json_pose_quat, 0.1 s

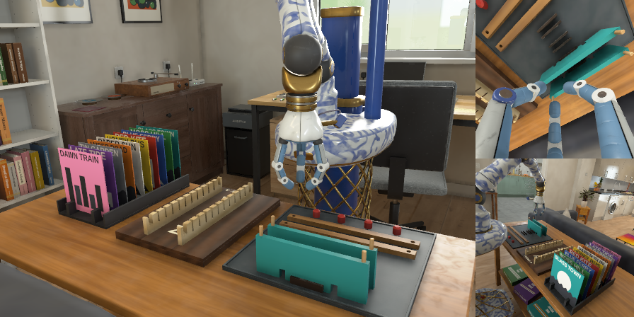R 556 179 203, -1 -1 -100, 92 39 -1, 29, tips 0 -23 147, 19 12 146, -19 11 147. Base. Camera 1284 512 502, -79 -53 -30, -54 84 -4
{"arm": {"position": [0.556, 0.179, 0.203], "rotation": [0.001, -0.553, -0.833, 0.008], "gripper": 0.029, "thumb": [0.000, -0.023, 0.147], "index": [0.019, 0.012, 0.146], "middle": [-0.019, 0.011, 0.147]}, "base": [0.000, 0.000, 0.000]}

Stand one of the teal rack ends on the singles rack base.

{"arm": {"position": [0.565, 0.207, 0.175], "rotation": [0.001, -0.617, -0.787, 0.002], "thumb": [0.000, -0.022, 0.147], "middle": [-0.019, 0.012, 0.146]}}
